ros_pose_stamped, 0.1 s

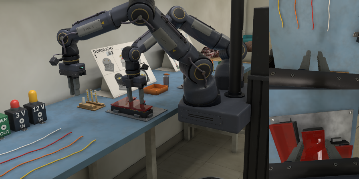R 358 234 54, -4 -3 -100, -100 0 4, 57. L 436 529 162, -1 0 -100, 100 -1 -1, 18. Base. Camera -488 1276 486, 61 -75 -27, -78 -62 -6
right_pose: {position: {x: 0.3575, y: 0.2335, z: 0.0544}, orientation: {x: 0.706, y: -0.708, z: -0.002, w: 0.025}}
right_gripper: {position: 0.0567}
left_pose: {position: {x: 0.4362, y: 0.5286, z: 0.1617}, orientation: {x: -0.710, y: -0.705, z: 0.003, w: 0.001}}
left_gripper: {position: 0.0179}
base: {forward: 0.0000, left: 0.0000, turn_left: 0.000}

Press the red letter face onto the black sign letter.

right_pose: {position: {x: 0.3576, y: 0.2346, z: 0.0522}, orientation: {x: 0.706, y: -0.708, z: 0.001, w: 0.017}}
right_gripper: {position: 0.0468}
left_pose: {position: {x: 0.4363, y: 0.5286, z: 0.1617}, orientation: {x: -0.710, y: -0.705, z: 0.003, w: 0.002}}
base: {forward: 0.0000, left: 0.0002, turn_left: 0.000}
